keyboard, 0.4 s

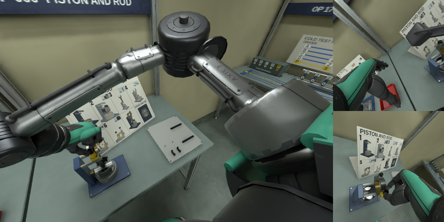R -239 345 217, -2 100 1, 14 -1 99, 1, tips 15 35 124, 16 57 125, 6 45 63, -10 43 56, -22 41 51. L -436 270 91, 0 100 0, 54 0 -84, 96, tips 15 12 123, 21 -106 124, 4 -106 125, -13 -107 122, -28 -104 102. Base. Camera 582, 1 65 76, 100 -2 0

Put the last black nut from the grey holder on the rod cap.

R> d1 e2 x1 thumb -2 -10 4 index -2 10 4
